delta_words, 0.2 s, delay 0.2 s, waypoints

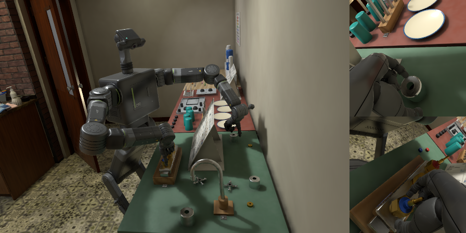R -117 640 1050, 1 100 0, -14 0 99, 28, tips 15 17 124, 15 77 125, 6 42 72, -10 40 65, -22 40 57. L 305 684 1367, 18 98 9, 45 0 -89, 40, tips 15 -9 124, 15 -85 125, 6 -44 74, -10 -40 66, -21 -39 60. Base. Camera 747, -4 36 93, 99 11 0

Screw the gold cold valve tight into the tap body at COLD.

R left 4 down 3 away 4 tipnear 1 ccw 50 tipleft 1 open 1t499500500i500500500m499504511r500500502l500500502 L away 2 open 1t500500500i500500500m500500499r500500500l500500500 B500500500
